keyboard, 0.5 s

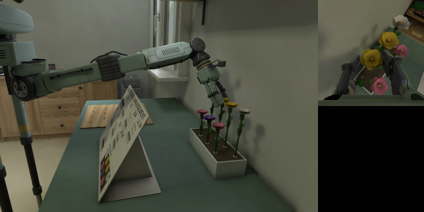R 263 228 804, 45 80 -40, -67 0 -74, 61. Base. Camera 465, 1 31 95, 100 -2 0

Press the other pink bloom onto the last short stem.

> x39
